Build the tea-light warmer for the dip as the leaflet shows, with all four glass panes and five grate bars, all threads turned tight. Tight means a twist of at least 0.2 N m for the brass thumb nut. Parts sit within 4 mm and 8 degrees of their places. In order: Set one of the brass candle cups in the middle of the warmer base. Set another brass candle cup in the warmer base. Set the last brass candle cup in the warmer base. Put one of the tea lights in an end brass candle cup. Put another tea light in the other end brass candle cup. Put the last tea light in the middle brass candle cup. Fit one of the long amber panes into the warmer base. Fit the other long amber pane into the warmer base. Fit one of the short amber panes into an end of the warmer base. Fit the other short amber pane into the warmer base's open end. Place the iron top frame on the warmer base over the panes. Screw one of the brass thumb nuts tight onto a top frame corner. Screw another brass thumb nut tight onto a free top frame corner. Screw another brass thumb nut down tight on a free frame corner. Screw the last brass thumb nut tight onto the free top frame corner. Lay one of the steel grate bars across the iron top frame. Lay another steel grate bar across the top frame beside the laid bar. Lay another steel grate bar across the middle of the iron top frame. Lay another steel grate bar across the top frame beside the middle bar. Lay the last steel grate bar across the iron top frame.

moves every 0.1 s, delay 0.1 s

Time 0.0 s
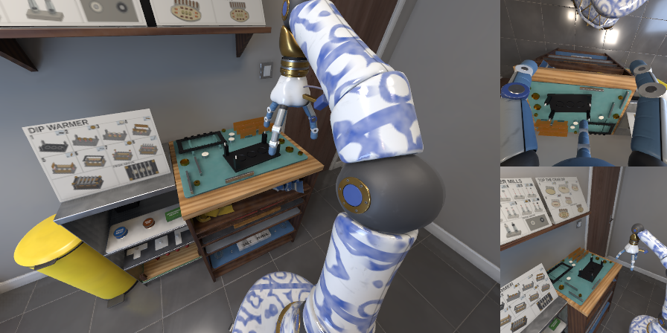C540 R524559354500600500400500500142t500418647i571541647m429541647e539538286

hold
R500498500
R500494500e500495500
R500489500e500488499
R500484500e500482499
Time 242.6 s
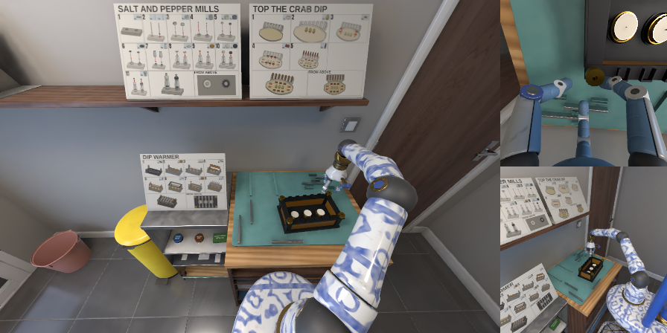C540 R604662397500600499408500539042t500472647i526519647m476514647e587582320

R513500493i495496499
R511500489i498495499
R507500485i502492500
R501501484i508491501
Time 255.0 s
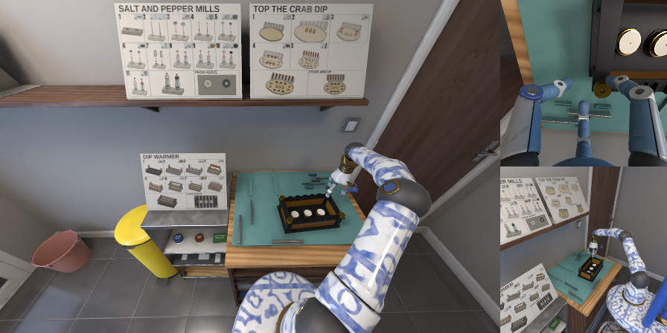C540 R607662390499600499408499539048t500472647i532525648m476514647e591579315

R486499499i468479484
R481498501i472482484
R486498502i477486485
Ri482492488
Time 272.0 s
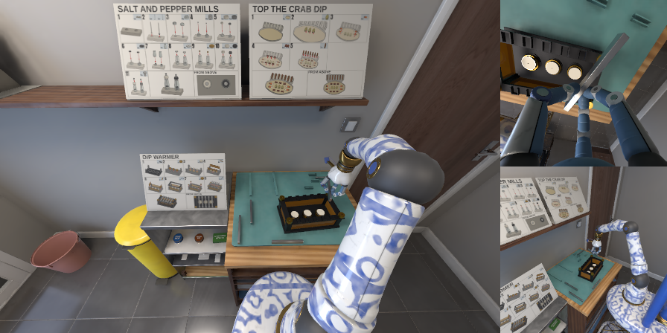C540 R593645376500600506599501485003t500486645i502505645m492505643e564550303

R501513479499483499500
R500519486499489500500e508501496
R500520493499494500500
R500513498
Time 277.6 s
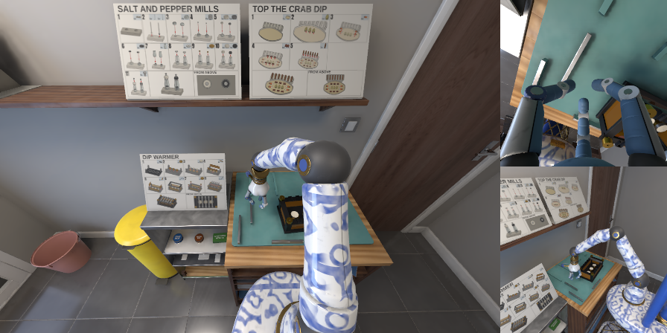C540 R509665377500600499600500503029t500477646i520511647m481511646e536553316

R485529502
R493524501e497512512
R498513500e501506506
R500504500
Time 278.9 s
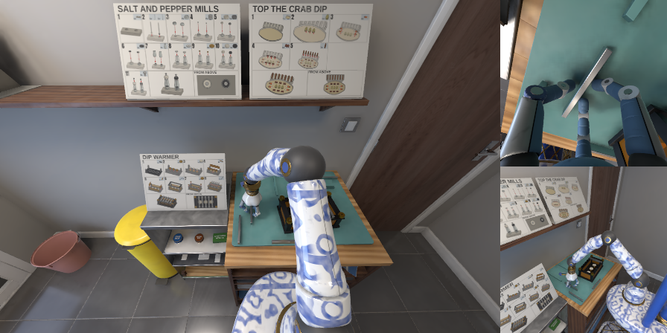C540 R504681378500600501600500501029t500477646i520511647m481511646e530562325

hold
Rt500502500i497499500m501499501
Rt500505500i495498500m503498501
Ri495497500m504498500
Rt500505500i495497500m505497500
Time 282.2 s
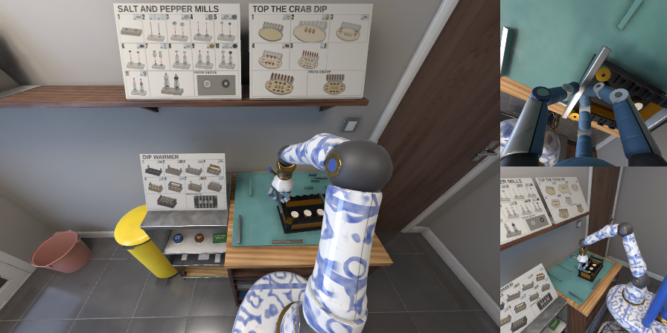C540 R538654374500600500600500505004t500485646i507505644m497505645e546548307

R554490495499498500500
R553490495
R551491496499498499500
R550494496e520503497
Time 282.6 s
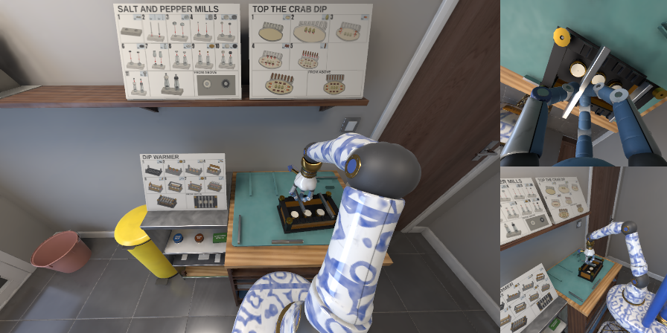C540 R564650372500600498600500508004t500485646i507505644m497505645e555547303

R547498496499499499500
R540505496499498500500
R531512498
R518516499
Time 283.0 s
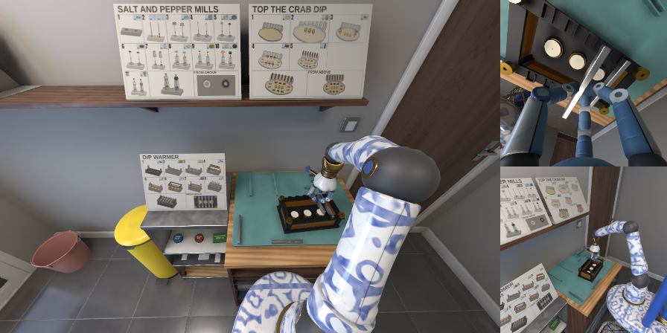C540 R581652370500600497599500510004t500485646i507505644m497505645e562550304

R509516499
R502510499
R500503500
hold
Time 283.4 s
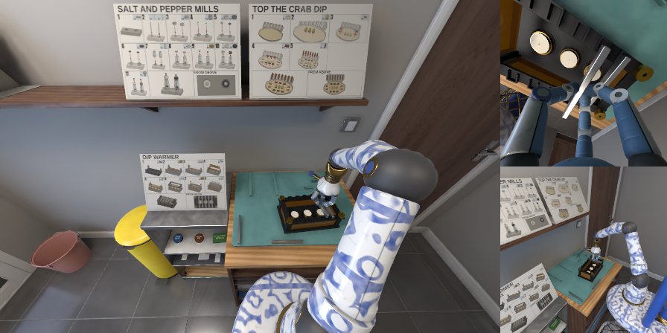C540 R583657370500600497599500510004t500485646i507505644m497505645e564551305

R500499500
hold
R500503500499502503500
R500507500498504505500
R501508501499503504500
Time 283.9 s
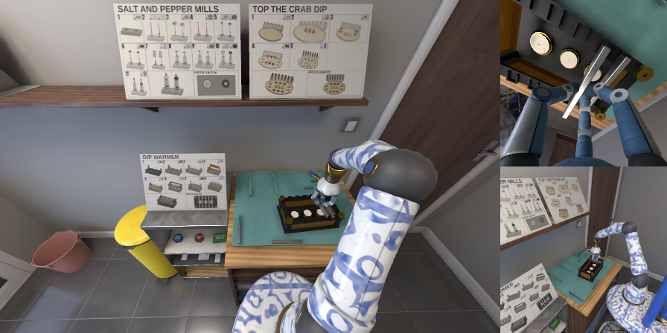C540 R583657370499600496600501509004t500485646i507505644m497505645e565552306

R500506501499501502500
R499504500
R500503501499500500500
R500502503
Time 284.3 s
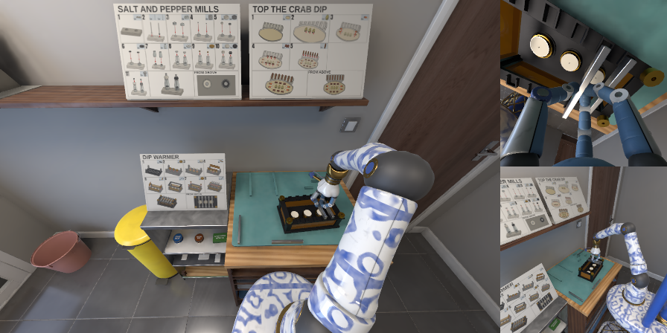C540 R583660370495600495600505506004t500485646i507505644m497505645e567554308

R500501503501500500500
R499501501503500500500
R500502499504500500500
R500502498503500500500
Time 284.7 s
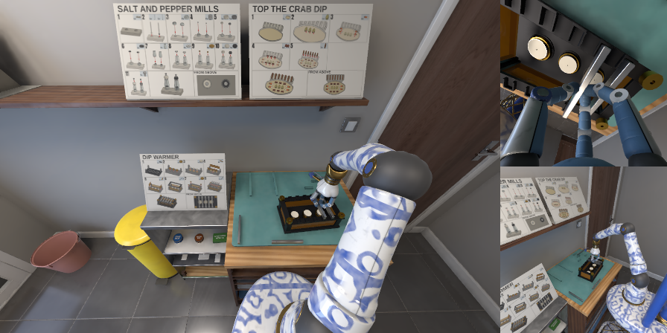C540 R583661371495600496600505506004t500485646i507505644m497505645e567555308

R500502498503500501500
hold
hold
hold
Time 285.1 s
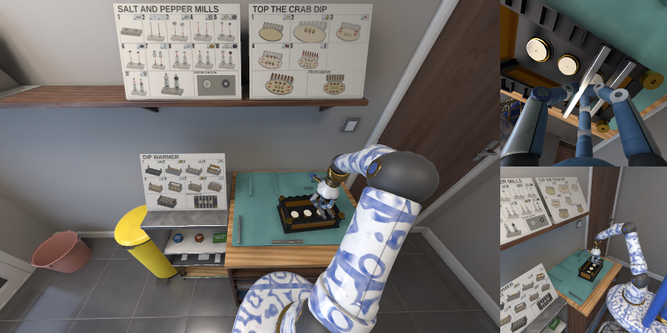C540 R583662371494600500600506507004t500485646i507505644m497505645e567554307

R500501500t500515492i484490489m517488487
Rt500505498i494497497m506496496
Rt500499500i501500500m499500500
Rt500499500i501501500m499501500
Rt500498500i501501500m499501500
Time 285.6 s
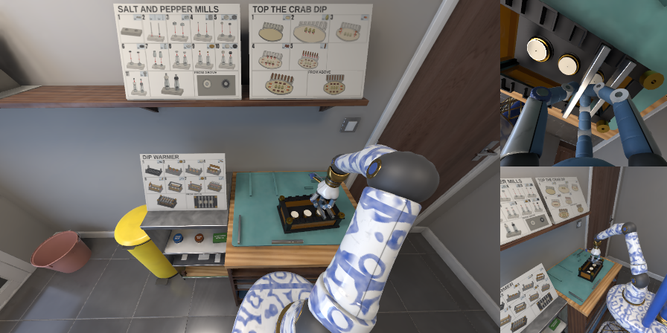C540 R583662371494600500600506507006t500484646i508506644m496506646e567554307

Rt500498500i501501500m498501500
Rt500494500i505502500m493503500
Rt500493500i508504501m485506500
Rt500495500i508504501m486505500
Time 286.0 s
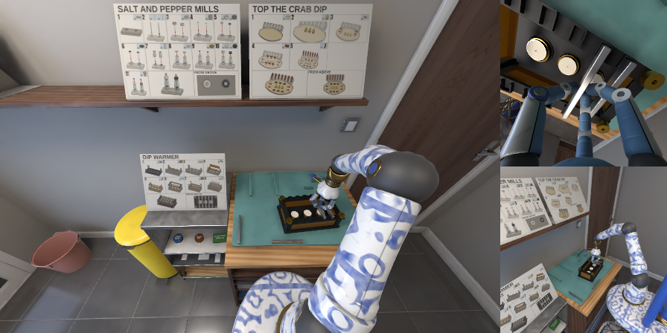C540 R583662371494600500600506507015t500479646i511508645m492508646e567554307

Rt500499500i506503502m491503501
R500498500t500502500i504501501
R499490499
R496481499m500499500
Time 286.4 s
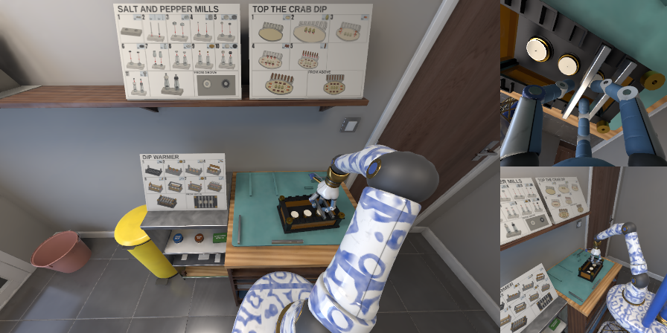C540 R583662371494600500600506507029t500476646i518511646m480512646e567554307

R482477497500501499500i501501500
R467479494
R455488491
R449498490500501500500
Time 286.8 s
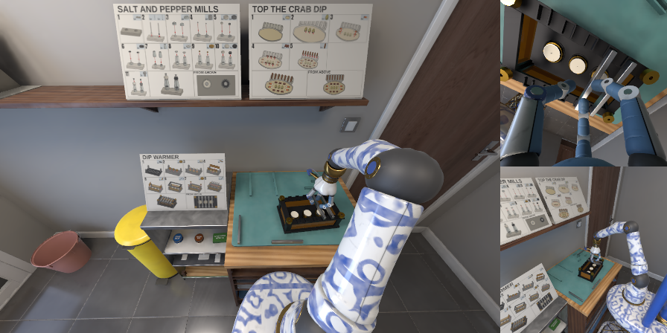C540 R576654370495600500600505506029t500478646i520511646m480511646e561549302

R447506491499501499500
R446508491499501499500e483495498
R446509490
R448509489500501500500
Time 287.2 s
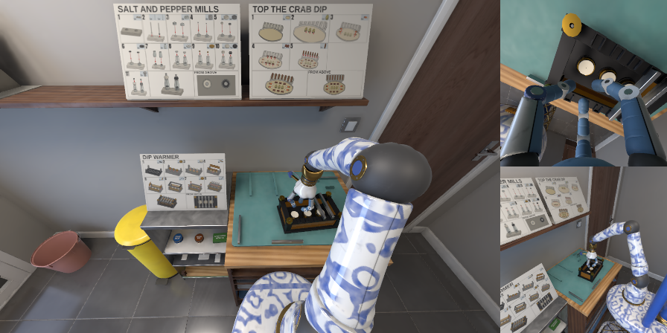C540 R553655366497600500600503505029t500478646i520512646m480511646e552545300

R446509490500501500500
R446509490500501500500
R447509490500501500500
R447509490500501500500
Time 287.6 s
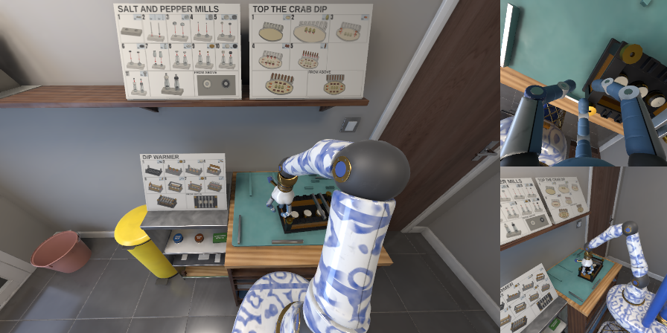C540 R531659362498600500600502503029t500478646i520512646m480511646e544544301

R446509490500501499500
R447510490
R449512490500501500500
R454514491500501500500e481509513
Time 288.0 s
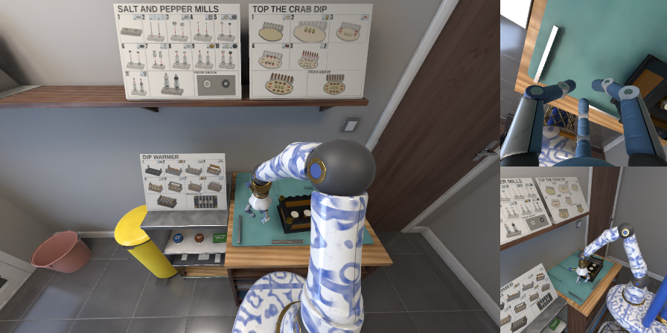C540 R506664357500600500600500502029t500478646i520512646m480511646e532546305

R461519493500501500500
R468523494
R480524496
R491521498
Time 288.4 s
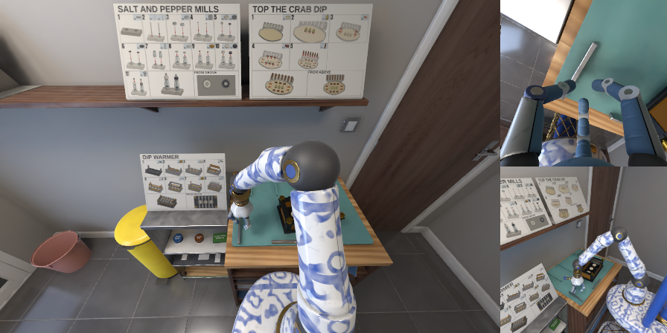C540 R491671355500600500600500500029t500478646i520512646m480511646e526550310

R498513500
R500504500
hold
hold
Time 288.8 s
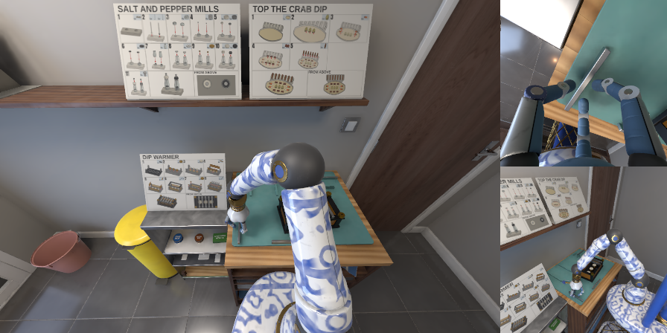C540 R489677354500600500600500501029t500478646i520512646m480511646e523553314

R501504500501501500500
R502508501
R502509500500501501500
R501509500
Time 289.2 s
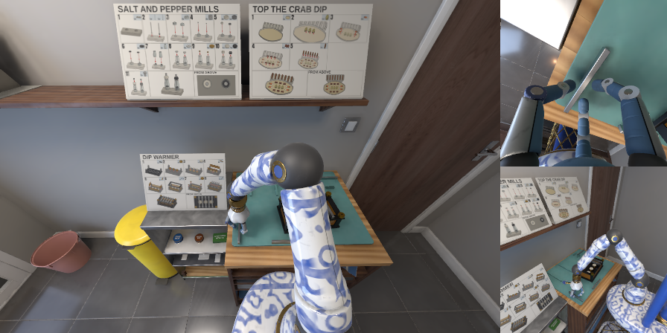C540 R489679355500600501600500499029t500478646i520512646m480511646e522554314

hold
R500502500
hold
hold
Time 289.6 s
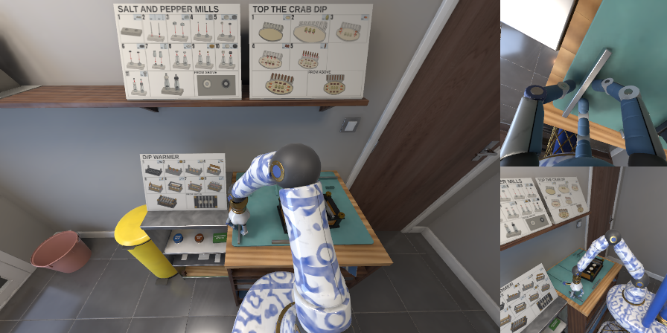C540 R489681355499600501600501499029t500478646i520512646m480511646e522555316

Rt500502500i498499500m502499500
Rt500504500i496498500m504498500
hold
Rt500504500i496498500m504498500
Rt500504500i496497500m504498500
Rt500504500i496497500m504498500
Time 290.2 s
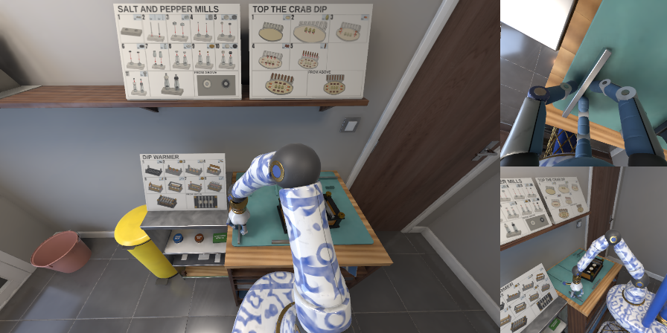C540 R489681355499600501600501499020t500482646i516509646m484509646e522555316

Rt500504500i496497500m504497500
Rt500500501i500499500m504497500
Rt500499500i501500500m505497500
Rm505496500
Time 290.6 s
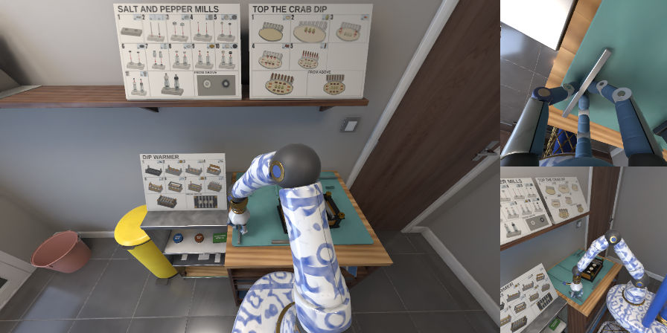C540 R489681355499600501600501499015t500484647i513508647m488508647e522555316

Rm506496499
Rm506495499
Rt500501499i499499499m503497498
Rt500509496i489493494m511492492
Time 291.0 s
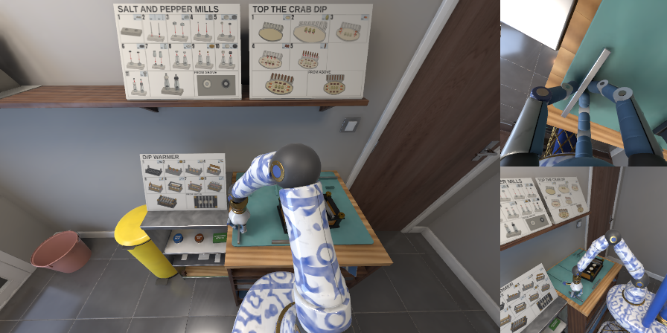C540 R489681355499600501600501499013t500483647i514508647m492506648e522555316

Rt500517491i480488487m520487484
Rt500522488i475486482m524484479
Ri479488485m521485482
hold
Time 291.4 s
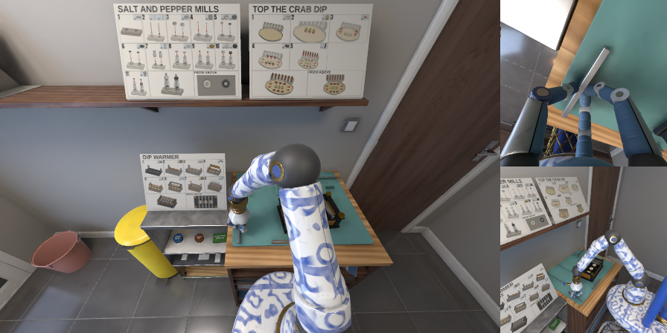C540 R489682355499600501600501499004t500484646i508505644m497505645e522555316

R500497500
R502489500
R505480501
R514473502
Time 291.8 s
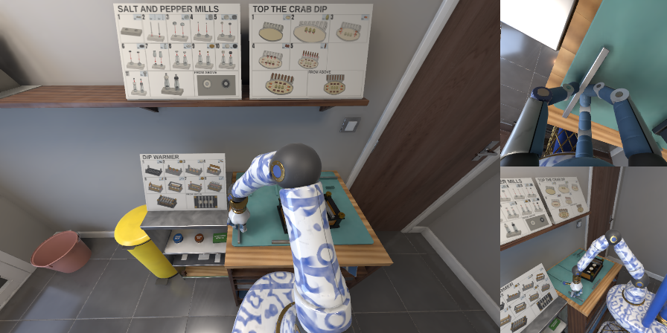C540 R490680355499600501600501499004t500485646i507505644m497505645e523554314

R523470504500499500500
R533472506
R541475508499498499500
R547478509e526491488
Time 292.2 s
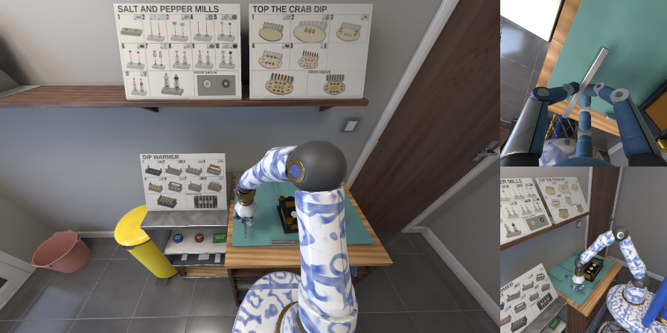C540 R499668356499600501600501500004t500485646i507505644m497505645e530548307

R549481510499498500500e525493489
R551482510499498500500e522494489
R551481510499498499500
R552482510499498499500
